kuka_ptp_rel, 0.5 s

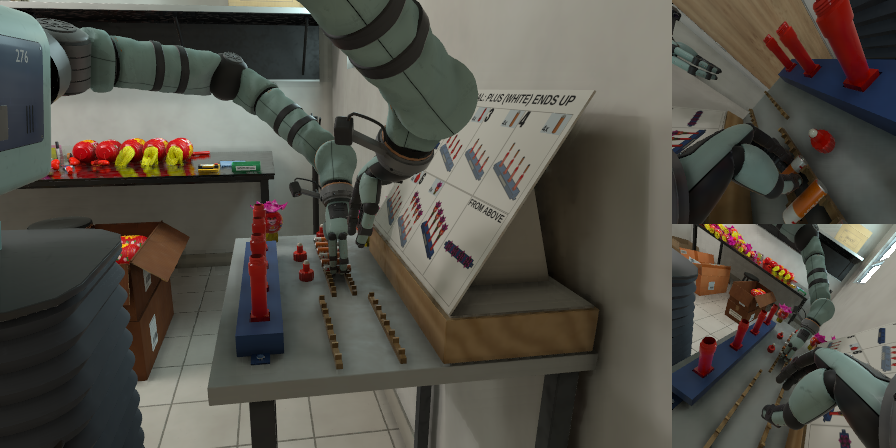R joints 111 43 -121 76 -25 59 92, 520 -71 932, -24 1 -97, 4 100 0, 30, tips 13 18 105, 18 60 105, 4 61 105. L joints 84 52 -101 78 -52 46 89, 523 153 800, 0 0 -100, 1 100 0, 11, tips 13 -26 105, 18 -50 106, 3 -50 106. Torso joints 230. Base. Camera 405 -629 1107, 14 95 -28, 99 -15 0

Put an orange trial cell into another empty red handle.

R: PTP_REL {A1 0.04, A2 0.09, A3 -0.01, A4 0.15, A5 0.01, A6 -0.08, A7 0.02}
R: GRIP(30.3)
L: PTP_REL {A1 0.78, A2 1.55, A3 0.52, A4 1.78, A5 0.51, A6 0.16, A7 0.66}
L: GRIP(0.0)
